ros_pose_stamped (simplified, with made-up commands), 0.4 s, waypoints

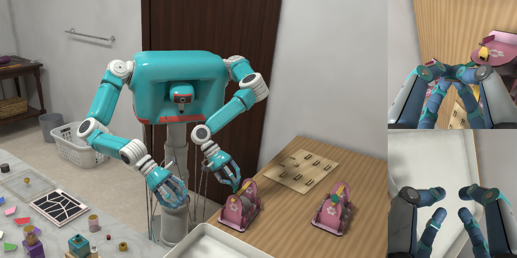R 655 -134 223, 56 60 -57, 83 -42 38, 27, tips 0 -20 123, 20 0 123, 0 20 123, -20 0 123. L 558 95 196, 55 49 -68, 11 -85 -52, 2, tips 0 7 121, 8 0 122, 0 -8 122, -7 0 122. Base. Camera 1455 -329 853, -87 25 -42, 26 97 4
right_pose: {position: {x: 0.6545, y: -0.1338, z: 0.2227}, orientation: {x: -0.708, y: -0.532, z: -0.458, w: 0.079}}
right_gripper: {position: 0.0267}
right_thumb: {thumb_x: 0.0000, thumb_y: -0.0204, thumb_z: 0.1227}
right_index: {index_x: 0.0196, index_y: 0.0000, index_z: 0.1229}
right_middle: {middle_x: 0.0000, middle_y: 0.0197, middle_z: 0.1232}
right_ring: {ring_x: -0.0196, ring_y: 0.0000, ring_z: 0.1229}
left_pose: {position: {x: 0.5578, y: 0.0951, z: 0.1965}, orientation: {x: -0.915, y: 0.026, z: -0.293, w: 0.275}}
left_gripper: {position: 0.0017}
left_thumb: {thumb_x: 0.0000, thumb_y: 0.0071, thumb_z: 0.1208}
left_index: {index_x: 0.0081, index_y: 0.0000, index_z: 0.1221}
left_middle: {middle_x: 0.0000, middle_y: -0.0080, middle_z: 0.1225}
left_ring: {ring_x: -0.0075, ring_y: 0.0000, ring_z: 0.1224}
base: {forward: 0.0000, left: 0.0000, turn_left: 0.000}

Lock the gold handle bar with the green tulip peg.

right_pose: {position: {x: 0.6543, y: -0.1337, z: 0.2229}, orientation: {x: -0.708, y: -0.532, z: -0.458, w: 0.079}}
right_thumb: {thumb_x: 0.0000, thumb_y: -0.0202, thumb_z: 0.1226}
right_index: {index_x: 0.0197, index_y: 0.0000, index_z: 0.1229}
right_middle: {middle_x: 0.0000, middle_y: 0.0202, middle_z: 0.1233}
right_ring: {ring_x: -0.0195, ring_y: 0.0000, ring_z: 0.1229}
left_pose: {position: {x: 0.5582, y: 0.0961, z: 0.1877}, orientation: {x: -0.914, y: 0.031, z: -0.288, w: 0.285}}
left_gripper: {position: 0.0000}
left_thumb: {thumb_x: 0.0000, thumb_y: -0.0179, thumb_z: 0.1008}
left_index: {index_x: -0.0298, index_y: -0.0010, index_z: 0.0801}
left_middle: {middle_x: 0.0000, middle_y: 0.0310, middle_z: 0.0785}
left_ring: {ring_x: 0.0315, ring_y: -0.0010, ring_z: 0.0804}
base: {forward: 0.0003, left: 0.0000, turn_left: 0.000}
